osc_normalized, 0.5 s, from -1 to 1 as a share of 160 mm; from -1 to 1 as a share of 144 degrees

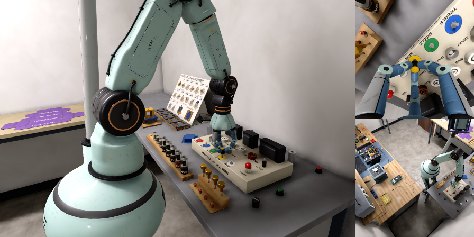R 357 41 93, 0 0 -100, 98 22 0, 15, tips 0 -14 146, 13 8 146, -15 9 146. Base. Camera -104 -574 493, 39 86 -33, 90 -43 -5

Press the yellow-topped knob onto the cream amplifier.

[-0.002, 0.000, -0.046, 0.000, 0.000, 0.000, 1.00, 0.000, 0.000, 0.000, 0.000, 0.000, 0.000, 0.000, 0.000, 0.000, 0.000, 0.000, 0.000]
